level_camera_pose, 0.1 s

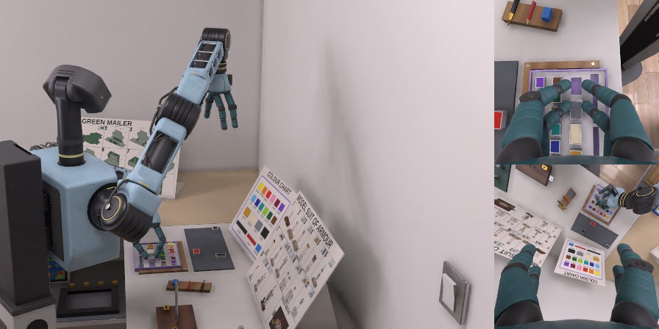R -78 468 1845, 0 100 0, -63 0 78, 112, tips 19 -66 131, 19 66 131, -19 66 131, -19 -66 131. L -270 897 1866, 17 86 -48, -98 9 -18, 14, tips 19 15 131, 19 -15 131, -19 -16 131, -19 15 131. Base. Camera 931, 1 31 95, 100 -2 0
R481617711500600500437500578112t500500500i500500500m500500500r500500500 L432724717517586452402509482014t500500500i500500500m500500500r500500500 B500500500

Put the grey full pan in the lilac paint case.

L432724717517586452402509482021t500506500i500495500m500501498r500500499
